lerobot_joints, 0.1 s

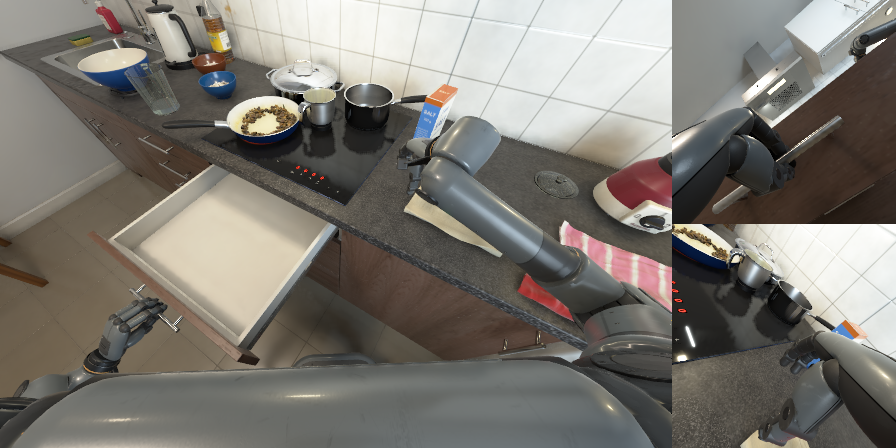R joints 20 52 -26 132 25 -85 53, 545 -196 1001, 13 0 -99, 99 -1 13, 75, tips 17 1 123, 28 92 125, 6 93 124, -17 93 121. L joints -22 25 39 63 142 -98 -113, 300 458 778, 78 -52 -33, -28 18 -94, 0, tips 16 -40 122, 24 -48 122, 6 -46 122, -13 -47 121. Torso joints 657. Base. Head -2 55. Camera 122 -2 1401, 57 -2 -82, -3 -100 0
{"right_j1.pos": 20.3, "right_j2.pos": 52.3, "right_j3.pos": -25.9, "right_j4.pos": 132.4, "right_j5.pos": 25.3, "right_j6.pos": -84.6, "right_j7.pos": 53.2, "right_grip.pos": 78, "right_thumb_x.pos": 16.9, "right_thumb_y.pos": 1.3, "right_thumb_z.pos": 123.4, "right_index_x.pos": 27.7, "right_index_y.pos": 92.3, "right_index_z.pos": 124.7, "right_middle_x.pos": 5.6, "right_middle_y.pos": 92.8, "right_middle_z.pos": 124.5, "right_ring_x.pos": -16.7, "right_ring_y.pos": 92.5, "right_ring_z.pos": 121.1, "left_j1.pos": -21.8, "left_j2.pos": 24.9, "left_j3.pos": 39.0, "left_j4.pos": 62.5, "left_j5.pos": 142.3, "left_j6.pos": -97.6, "left_j7.pos": -112.6, "left_grip.pos": 0, "left_thumb_x.pos": 16.4, "left_thumb_y.pos": -40.3, "left_thumb_z.pos": 122.2, "left_index_x.pos": 23.6, "left_index_y.pos": -47.9, "left_index_z.pos": 122.4, "left_middle_x.pos": 5.6, "left_middle_y.pos": -46.1, "left_middle_z.pos": 121.9, "left_ring_x.pos": -12.6, "left_ring_y.pos": -47.4, "left_ring_z.pos": 121.1, "t1.pos": 656.8, "forward.pos": 0.0, "left.pos": 0.0, "turn_left.pos": 0.0, "pan.pos": -1.9, "tilt.pos": 55.1}

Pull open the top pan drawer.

{"right_j1.pos": 20.2, "right_j2.pos": 52.3, "right_j3.pos": -25.9, "right_j4.pos": 132.5, "right_j5.pos": 25.2, "right_j6.pos": -84.6, "right_j7.pos": 53.3, "right_grip.pos": 78, "right_thumb_x.pos": 17.0, "right_thumb_y.pos": 1.4, "right_thumb_z.pos": 123.4, "right_index_x.pos": 27.3, "right_index_y.pos": 92.6, "right_index_z.pos": 124.6, "right_middle_x.pos": 5.6, "right_middle_y.pos": 93.0, "right_middle_z.pos": 124.5, "right_ring_x.pos": -16.2, "right_ring_y.pos": 92.7, "right_ring_z.pos": 121.1, "left_j1.pos": -22.1, "left_j2.pos": 25.1, "left_j3.pos": 39.2, "left_j4.pos": 62.3, "left_j5.pos": 142.3, "left_j6.pos": -97.6, "left_j7.pos": -112.5, "left_grip.pos": 0, "left_thumb_x.pos": 22.4, "left_thumb_y.pos": -71.3, "left_thumb_z.pos": 106.2, "left_index_x.pos": 21.6, "left_index_y.pos": -28.1, "left_index_z.pos": 110.5, "left_middle_x.pos": 5.6, "left_middle_y.pos": -41.9, "left_middle_z.pos": 119.7, "left_ring_x.pos": -12.6, "left_ring_y.pos": -46.2, "left_ring_z.pos": 120.9, "t1.pos": 657.0, "forward.pos": 0.0, "left.pos": 0.0, "turn_left.pos": 0.0, "pan.pos": -1.9, "tilt.pos": 55.1}
